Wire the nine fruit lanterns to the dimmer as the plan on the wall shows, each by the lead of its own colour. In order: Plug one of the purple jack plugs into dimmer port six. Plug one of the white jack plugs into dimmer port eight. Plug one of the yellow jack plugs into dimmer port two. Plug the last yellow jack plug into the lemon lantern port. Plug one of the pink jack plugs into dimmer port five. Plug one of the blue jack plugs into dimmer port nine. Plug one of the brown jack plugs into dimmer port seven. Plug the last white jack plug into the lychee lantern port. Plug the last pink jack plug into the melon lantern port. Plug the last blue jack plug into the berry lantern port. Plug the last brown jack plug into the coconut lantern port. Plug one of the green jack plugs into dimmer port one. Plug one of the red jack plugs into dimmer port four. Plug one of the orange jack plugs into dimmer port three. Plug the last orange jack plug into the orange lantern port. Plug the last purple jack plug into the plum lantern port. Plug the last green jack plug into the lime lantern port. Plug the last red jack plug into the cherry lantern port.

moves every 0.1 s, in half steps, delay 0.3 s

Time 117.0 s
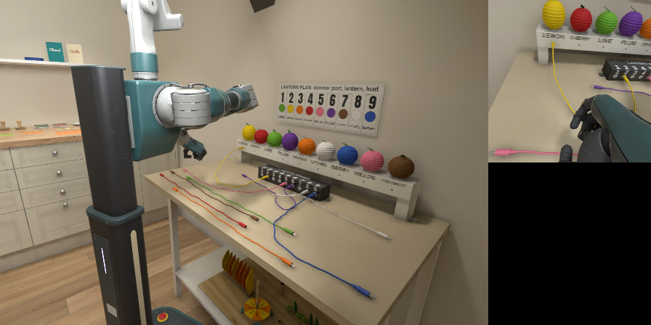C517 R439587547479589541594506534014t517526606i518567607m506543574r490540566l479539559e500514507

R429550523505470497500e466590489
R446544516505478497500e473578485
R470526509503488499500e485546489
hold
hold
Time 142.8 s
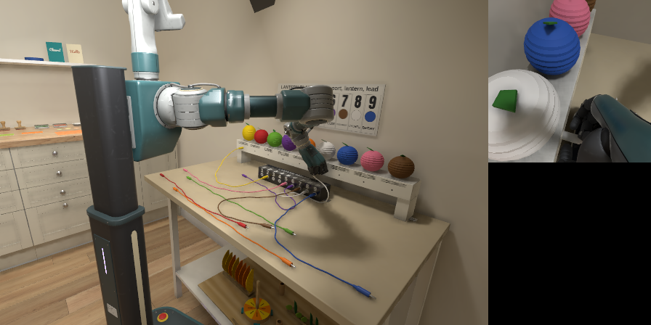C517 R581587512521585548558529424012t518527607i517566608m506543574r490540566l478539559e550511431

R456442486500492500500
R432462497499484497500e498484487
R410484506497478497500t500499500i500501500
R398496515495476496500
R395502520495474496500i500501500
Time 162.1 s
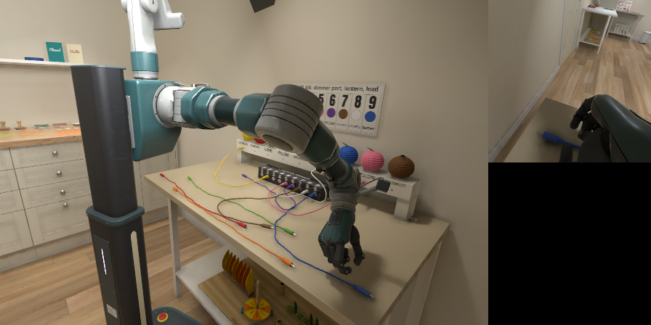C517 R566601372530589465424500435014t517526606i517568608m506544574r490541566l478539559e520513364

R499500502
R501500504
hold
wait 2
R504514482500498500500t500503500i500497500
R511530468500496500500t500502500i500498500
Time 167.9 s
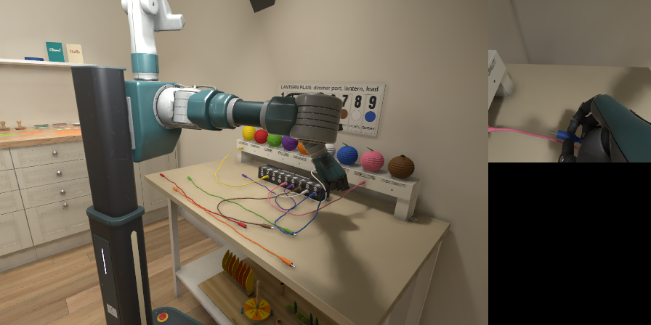C517 R584583457534587536536523409001t518535606i519557608m507545563r490542556l478541551e539516386

R518522581504478501500t502508496i502492496e522502556
R516522562504484499500t502509495i502491495r499501499
R510514533503492499500
R505504512
R503498503t500508497i501492496
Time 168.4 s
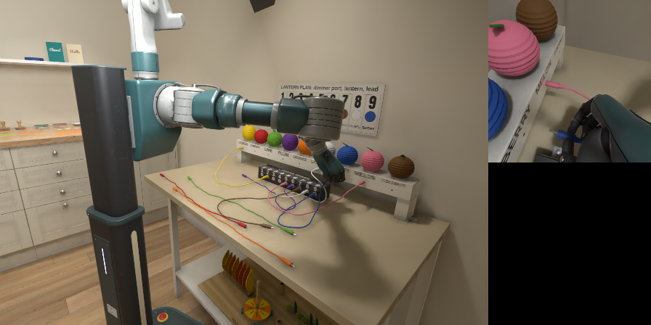C517 R589587484521586547557529423000t519535606i519556608m507545563r490542556l478541551e546518403

R501498503t500505498i500495497
Rt500504499i500496498
Rm500500501
hold
Rr500500501
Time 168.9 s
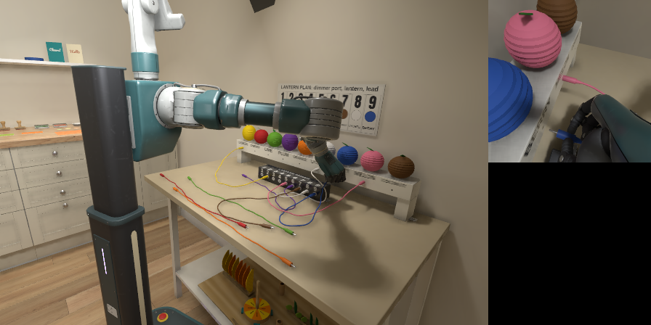C517 R592588489519585549559529425000t519535606i519556608m507545563r489543556l478541551e548518407

hold
hold
R497498497
hold
hold
R496498499
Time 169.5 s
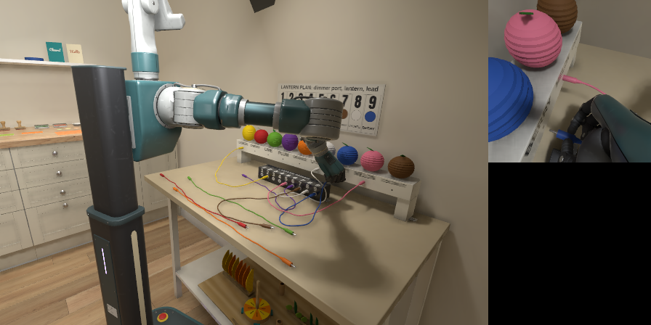C517 R592589489519585549559529425001t519535607i519556608m507545563r490543557l478541551e548518407

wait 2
R501496503
R504494506
R506496508
R506498506
R506498506
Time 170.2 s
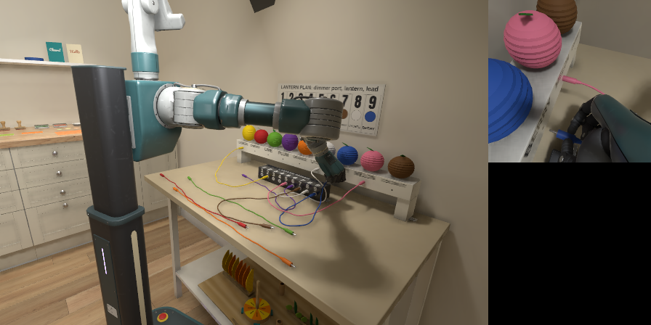C517 R592588489519585549559529425001t519535607i519556608m507545563r490543557l478541551e547518407

R504498506
R501498504
hold
hold
R499498502t501506497i501495498
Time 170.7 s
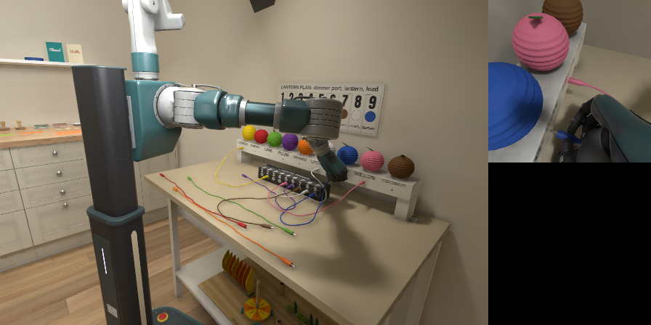C517 R594588491519585548559529425001t519535607i519556608m507545563r490543557l478541551e548518409

Rt501510495i502492496m500500501l501500501
R501496503500504500500t501512494i502490494l501500500
R504496501500508500500t501514492i502487492m500500499
R505496504500508500500t502516491i503485490r500500499
R506496506500508500500t503518489i503483488
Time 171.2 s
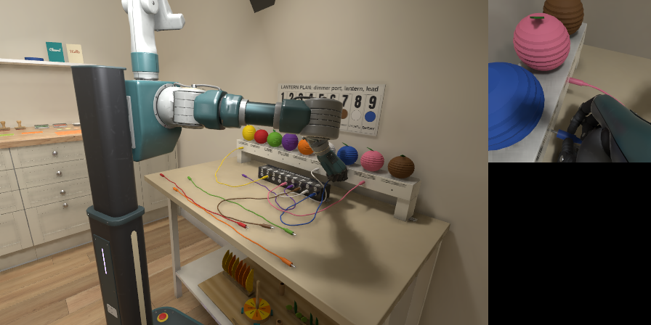C517 R594588491519585548559529425000t519536606i519556608m507545564r490543557l478541552e548518409

R511496512500510500500t504520487i504481486
R515496513500510500500t505522485i505479484
R520496517t505523484i505478483
R523496520503504499500
hold
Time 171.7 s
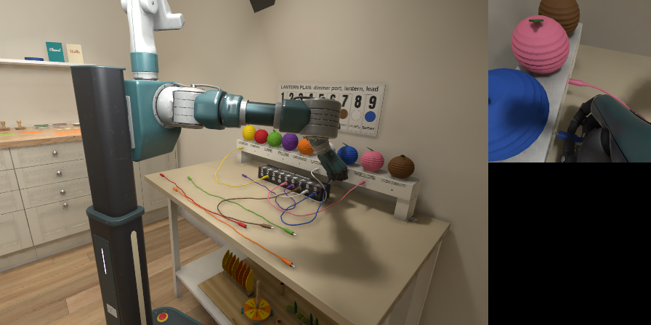C517 R596588492523586546553529420000t517536606i518557608m507545563r490543556l478541551e549519413

Rt505517489i504482488
R512498508501498498500t502506497i501493496
R509498505500494500500t501499500i500500499
R505498504500494500500t502499501i500501500
R499498502500494500500t502498501i500502500
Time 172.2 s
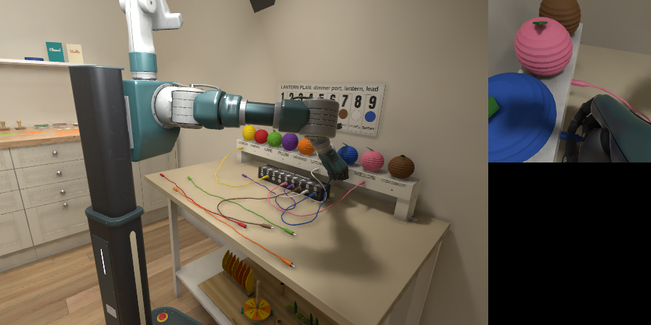C517 R597588493524585547551530419000t514536605i518557608m507545563r490543556l478541551e549519416

R493498496500492500500t501497500i500503500
R488498492500492500500t501494501i499507500m500500502r500499501l500499501
Rt501493500i499508500m500499506r500498504l500499504
R494498498500498500500t501496500i499505500l500499503
Rt502499500m500500506r500497504l501499506
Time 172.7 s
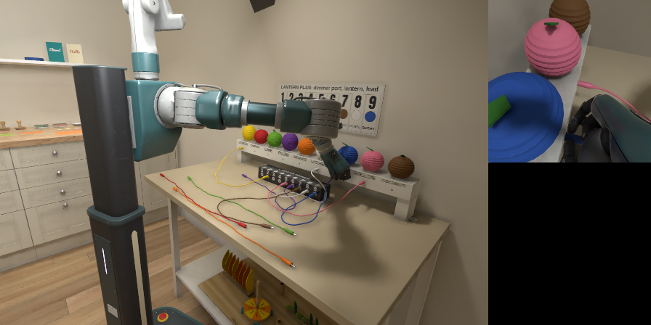C517 R598588494521585548557530423005t515533606i518560608m507545563r490543556l478541551e549519414

Rm500500506r500498504
R497496497l501499504
R496482492r500500502
R494462487r500500502l500500501
R482444477498504499500r500501501
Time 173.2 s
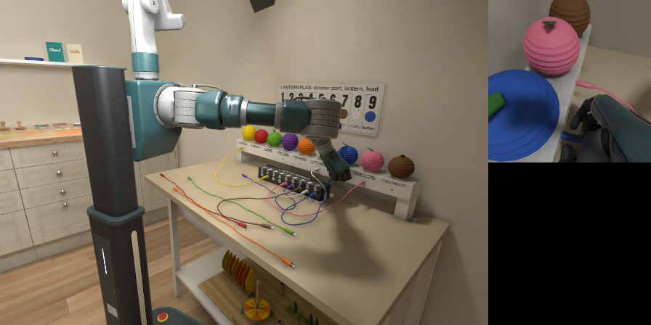C517 R598588494520585548558530424012t517528606i517566608m507544573r490539563l479539559e549519413

R468436469498508499500r500501501
R448452460497518497500r500501501
R429474454493528496500t500498500i500501500
R417494452491534495500
R410506447490536497500
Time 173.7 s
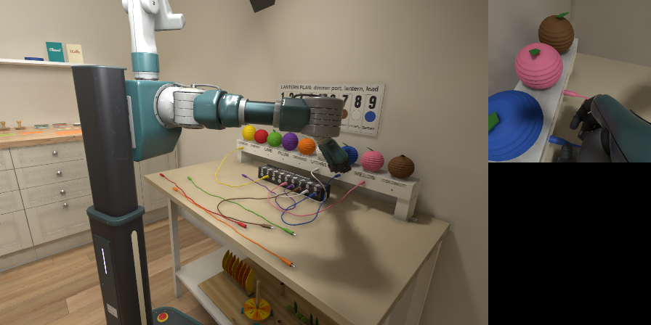C517 R593576488523585547554529421012t517528606i517566608m507544574r490540565l479539560e548517407

R406516446490538497500
R406520446490538497500
R408526447490538499500
R408528447489540501500e506502515
R407530449489540501500
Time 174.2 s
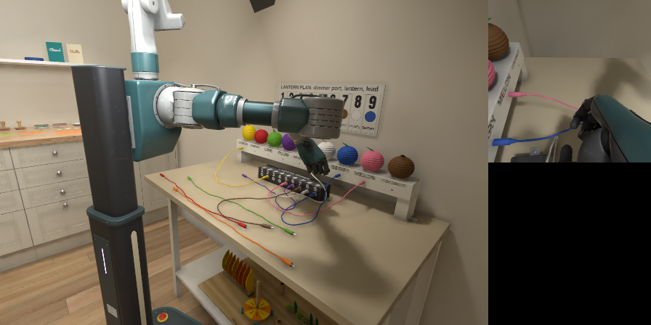C517 R572576474539587531528521406014t517526606i517567608m507544574r490540566l479539560e546517403

R407528449489538501500
R406530446489538501500
R407530444489538501500e504510514
R408534447489538503500e505506516
R407538449490538505500e503512518
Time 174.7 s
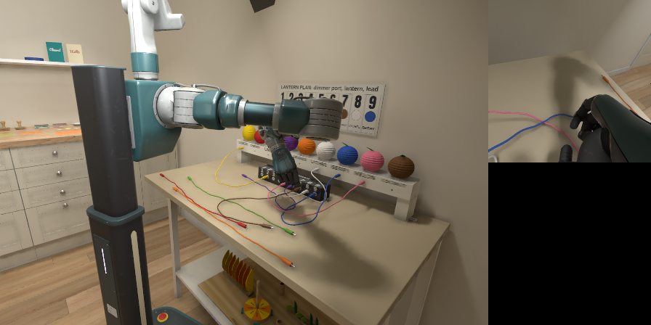C517 R548583459546588508494512401014t517526606i517567608m507544574r490540566l479539560e547519407

R413546451490538505500
R419552452492534504500
R431552459494528504500
R447544468495522503500
R470526484497514503500
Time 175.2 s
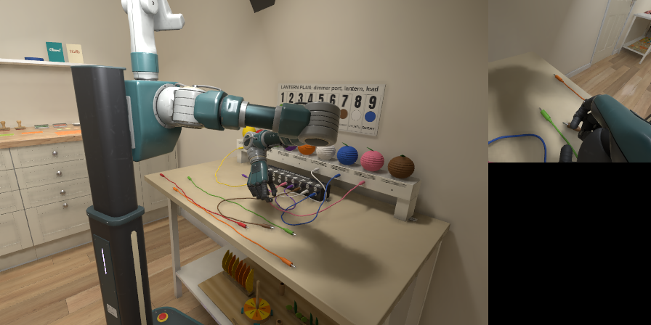C517 R525593445543589485462503408014t517526606i517567608m507544574r490540566l479539560e548522412

hold
R496500499
hold
R499502497t500503500i500497500
R507514484t500502499i500498499
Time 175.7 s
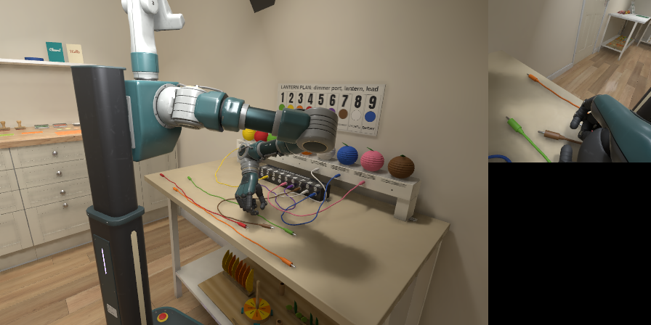C517 R516601439539589477450500414014t517526606i517567608m507544574r490540566l479539560e548526414

R516528471t500505499i501495498m500500498r500500498l500500498
R519538468t500499500i500499500m500500501r500500501l501500500
R514540475t500502499i500497499m499500500r500500499l500500499
R506536487t500500501i500501501m500500501r500500501l500500501
R499526496t500501500i500498500
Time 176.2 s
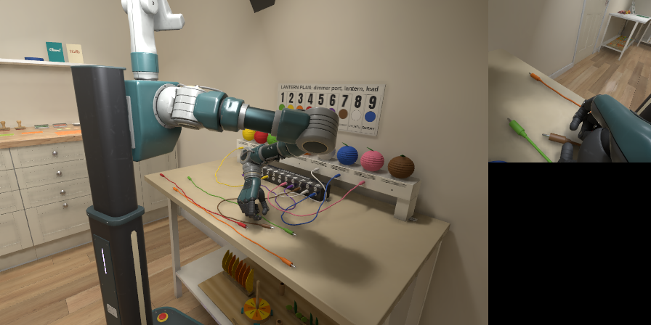C517 R519606434539589477449500414009t518530606i518563607m507544573r490540565l479539559e547526409

R498514499t500500501i500501501m500500501
hold
hold
Rt499502500i500498500
Rt499505500i500496500
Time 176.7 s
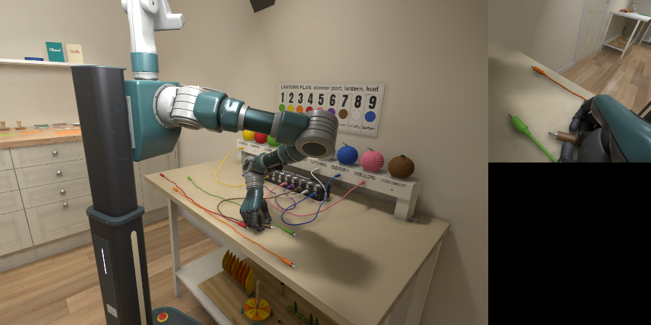C517 R520612433539589477450500414008t518530606i518563607m506543574r490540566l478539560e547528410

hold
Ri500496500
Ri500496500
Ri500496500
Rt499499500i500499500
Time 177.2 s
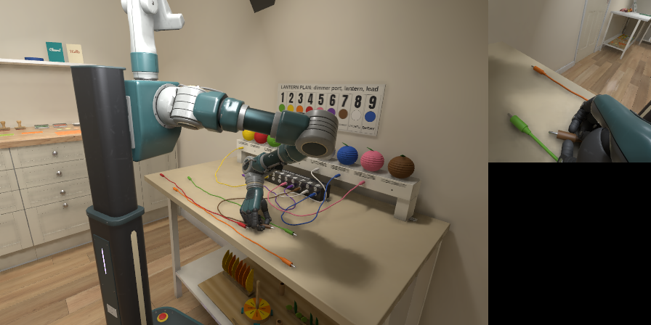C517 R520612433539589477450500414004t518533606i518560607m506543574r490540566l478539560e547528410

Rt500504498i501496498m500500498r500500498l501500499
Rt500508496i501493496m500500497r500500497l501500497
Rt500509496i501492496m500500497r500500497
Rt500509496m500500497r500500497l501500497
Ri501492497m500500497r500500497
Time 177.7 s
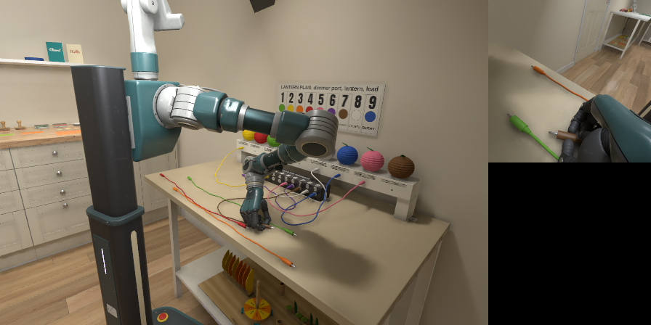C517 R520612433539589477450500414001t518534606i519557607m506543573r490540565l479539559e547528409

Rm500500497r500500497l500500498
Rm500500497r500500497l500500498
R496502499
R496500499t501509496i502492496m500500497r500501497l500501498
R496488499
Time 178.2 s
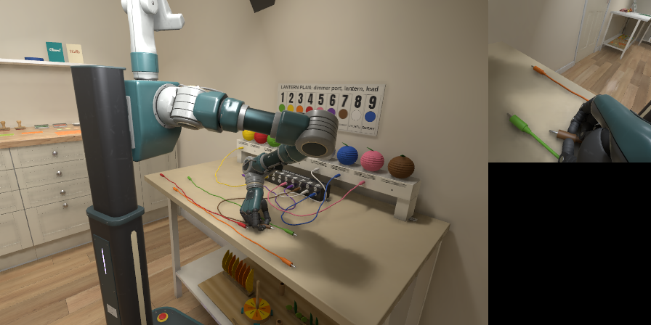C517 R520612433539589477450500414000t518535606i519556607m506544567r490540559l479539554e547528410

R498474499m500500497l500501498
R498464499t500507497i500494497m500501498r500501499
R498456499t499504498i499496498l500501499
R506442502501496498500r499502499
R520434504503490497500t500504498
R544444506503480497500t501505498
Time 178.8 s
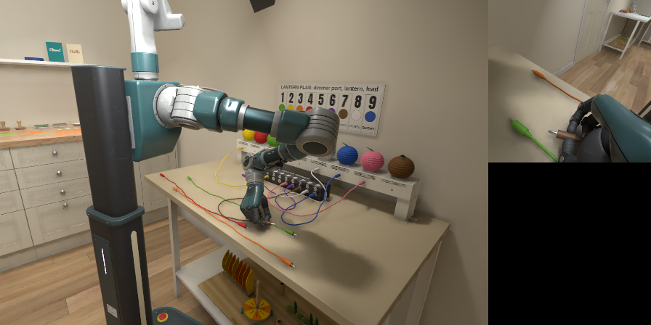C517 R520607433539589477450500414000t518535606i520556607m506544564r490541557l478541552e547526407

R567462507506472496500t501506497i501495497
R581472510508466496500t501507497i501494497
R585474511508464496500t501508496i502493496
R587474511508462496500t501509496i502492496
R589476512509462497500t501510495
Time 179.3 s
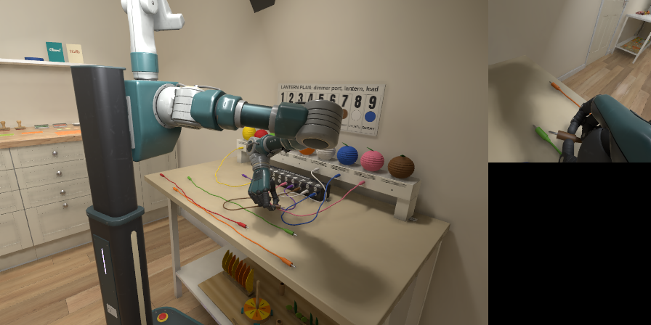C517 R530594434543589486462504408001t518535606i519556607m506545563r490543556l478541551e545520398

R589476512509462497500i501491495
R589476512509462497500
R592476513509462499500
R598480515511464499500e475496460
R603486515511464499500e480498470
